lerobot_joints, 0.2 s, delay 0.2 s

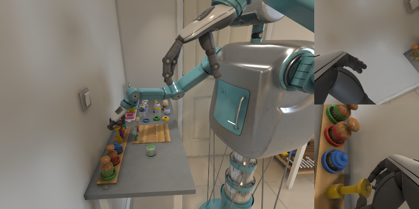R joints 44 27 -29 73 33 -59 -23, 626 -287 110, 20 -28 -94, 83 56 1, 22, tips 17 21 106, 17 71 108, 6 44 68. L joints 108 53 -56 121 86 -110 63, 396 231 492, 0 0 -100, -100 0 0, 96, tips 15 12 123, 21 -106 124, 4 -106 125. Torso joints 412. Base. Camera 550 569 570, -18 -91 -37, -98 22 -5
{"right_j1.pos": 43.6, "right_j2.pos": 27.1, "right_j3.pos": -29.2, "right_j4.pos": 73.3, "right_j5.pos": 33.3, "right_j6.pos": -59.2, "right_j7.pos": -22.5, "right_grip.pos": 23, "right_thumb_x.pos": 16.6, "right_thumb_y.pos": 20.9, "right_thumb_z.pos": 106.5, "right_index_x.pos": 16.8, "right_index_y.pos": 70.9, "right_index_z.pos": 107.7, "right_middle_x.pos": 6.5, "right_middle_y.pos": 44.3, "right_middle_z.pos": 67.8, "left_j1.pos": 107.5, "left_j2.pos": 53.1, "left_j3.pos": -56.4, "left_j4.pos": 120.9, "left_j5.pos": 85.7, "left_j6.pos": -109.6, "left_j7.pos": 63.1, "left_grip.pos": 100, "left_thumb_x.pos": 15.2, "left_thumb_y.pos": 12.0, "left_thumb_z.pos": 123.1, "left_index_x.pos": 21.2, "left_index_y.pos": -105.7, "left_index_z.pos": 124.2, "left_middle_x.pos": 4.1, "left_middle_y.pos": -106.2, "left_middle_z.pos": 125.3, "t1.pos": 411.9, "forward.pos": 0.0, "left.pos": 0.0, "turn_left.pos": 0.0}

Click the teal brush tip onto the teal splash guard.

{"right_j1.pos": 43.6, "right_j2.pos": 27.5, "right_j3.pos": -29.1, "right_j4.pos": 74.4, "right_j5.pos": 33.4, "right_j6.pos": -60.0, "right_j7.pos": -22.2, "right_grip.pos": 28, "right_thumb_x.pos": 15.7, "right_thumb_y.pos": 18.0, "right_thumb_z.pos": 106.5, "right_index_x.pos": 15.8, "right_index_y.pos": 74.9, "right_index_z.pos": 107.7, "right_middle_x.pos": 6.5, "right_middle_y.pos": 43.3, "right_middle_z.pos": 71.8, "left_j1.pos": 107.5, "left_j2.pos": 53.1, "left_j3.pos": -56.4, "left_j4.pos": 120.9, "left_j5.pos": 85.7, "left_j6.pos": -109.6, "left_j7.pos": 63.1, "left_grip.pos": 100, "left_thumb_x.pos": 15.2, "left_thumb_y.pos": 12.0, "left_thumb_z.pos": 123.1, "left_index_x.pos": 21.2, "left_index_y.pos": -105.7, "left_index_z.pos": 124.2, "left_middle_x.pos": 4.1, "left_middle_y.pos": -106.2, "left_middle_z.pos": 125.3, "t1.pos": 411.9, "forward.pos": -0.1, "left.pos": 0.0, "turn_left.pos": 0.0}
